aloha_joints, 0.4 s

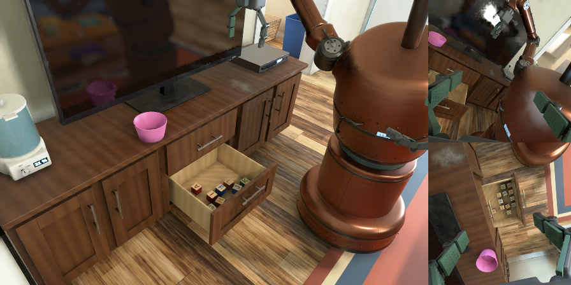R joints 78 139 -26 122 138 -102 24, 420 -485 777, 1 0 -100, -2 100 0, 128. L joints 46 45 7 116 -47 83 -23, 469 111 752, -29 -95 -10, -90 23 37, 138. Torso joints 71. Camera 1342 201 1176, -59 -52 -61, -69 73 5
[0.802, 0.793, 0.128, 2.028, -0.816, 1.442, -0.395, 1.00, 1.369, 2.425, -0.461, 2.121, 2.411, -1.776, 0.420, 0.93, 0.071]

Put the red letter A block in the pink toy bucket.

[0.803, 0.793, 0.128, 2.028, -0.816, 1.442, -0.396, 1.00, 1.445, 2.402, -0.715, 2.272, 2.212, -1.502, 0.205, 0.51, 0.071]
